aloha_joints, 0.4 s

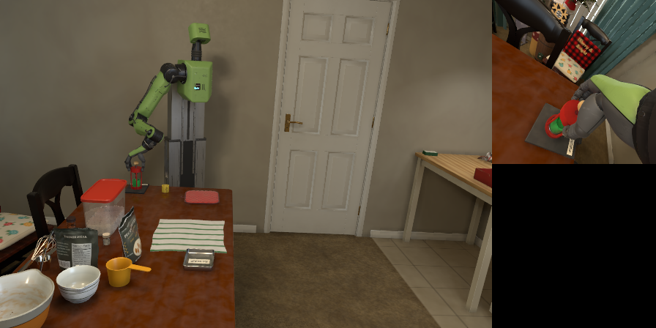R joints -15 32 106 -112 123, 266 -421 127, 0 -1 -100, -51 -86 1, 56, tips 14 11 124, 21 82 125, 4 84 126, -13 77 122. Torso joints 854. Base. Camera 2306 -873 773, -84 47 -28, 47 88 6
[-0.260, 0.555, 1.856, -1.953, 2.155, 0.59, 0.014, 0.011, 0.124, 0.021, 0.082, 0.125, 0.004, 0.084, 0.126, -0.013, 0.077, 0.122, 0.854, 0.000, 0.000, 0.000]

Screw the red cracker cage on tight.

[-0.481, 0.676, 2.001, -1.585, 1.818, 0.70, 0.014, 0.005, 0.124, 0.021, 0.087, 0.125, 0.004, 0.087, 0.126, -0.012, 0.088, 0.122, 0.854, 0.000, 0.000, 0.000]
